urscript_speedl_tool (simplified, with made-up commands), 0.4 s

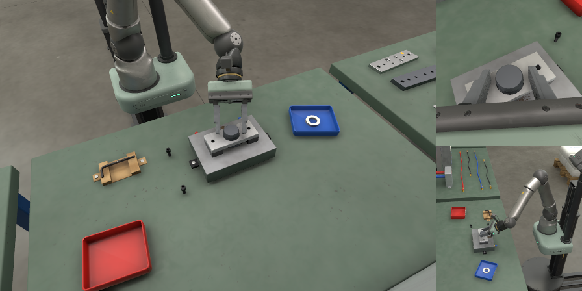R 15 495 459, 1 58 -81, -100 0 -1, 56. Camera 1443, -3 77 63, 100 4 0

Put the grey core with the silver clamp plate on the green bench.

speedl(in_tool([-0.001, 0.001, 0.000, 0.00, 0.00, 0.00]), a=5)
rq_move(218)
